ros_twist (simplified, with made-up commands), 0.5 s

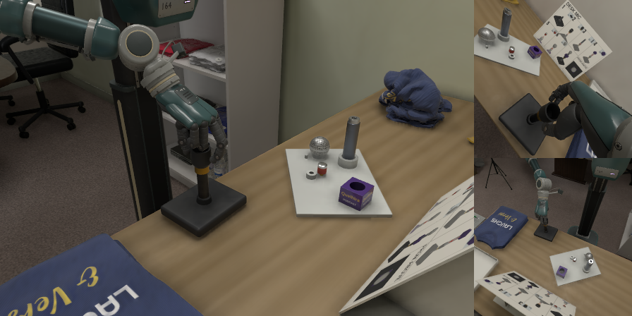R 428 -268 148, 0 0 -100, 98 22 0, 48, tips 15 15 124, 24 78 126, 6 79 125, -10 40 66, -21 39 59. Camera 884 -742 519, -53 68 -51, 80 60 -1

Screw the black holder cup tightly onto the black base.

twist: {linear: {x: -0.002, y: 0.000, z: -0.002}, angular: {x: 0.00, y: 0.00, z: -0.11}}
gripper: {position: 0.033}
thumb: {thumb_x: 0.000, thumb_y: 0.014, thumb_z: 0.000}
index: {index_x: 0.000, index_y: -0.023, index_z: 0.000}
middle: {middle_x: 0.000, middle_y: -0.019, middle_z: 0.000}
ring: {ring_x: 0.000, ring_y: 0.000, ring_z: 0.000}
little: {little_x: 0.000, little_y: 0.000, little_z: 0.000}
